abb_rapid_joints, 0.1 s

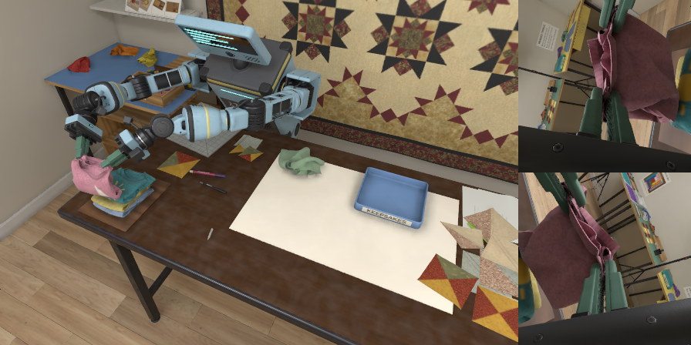R joints 123 24 -64 48 -87 44 -91, 826 -167 226, 75 56 -36, 48 -8 87, 4. L joints 134 -3 -94 38 -101 32 -52, 813 -69 218, 81 -45 -37, -44 -4 -90, 8. Torso joints 347. Base. Camera 1256 733 900, -64 -37 -68, -50 87 -1
T_ROB_R: MoveAbsJ [122.9,23.8,-63.7,48.0,-86.5,44.4,-90.6], vmax, fine, tool0;
T_ROB_R: g_MoveTo 4.4;
T_ROB_L: MoveAbsJ [134.1,-3.0,-93.7,38.2,-100.7,31.5,-51.9], vmax, fine, tool0;
T_ROB_L: g_MoveTo 7.5;
Set_torso [346.9];
Set_base [0.0,0.0,0.0];

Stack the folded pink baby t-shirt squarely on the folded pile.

T_ROB_R: MoveAbsJ [121.2,25.5,-64.2,51.2,-87.2,43.5,-88.6], vmax, fine, tool0;
T_ROB_R: g_MoveTo 0.0;
T_ROB_L: MoveAbsJ [133.7,-1.0,-96.0,43.1,-104.9,30.3,-45.4], vmax, fine, tool0;
T_ROB_L: g_MoveTo 6.9;
Set_base [0.1,0.2,0.0];
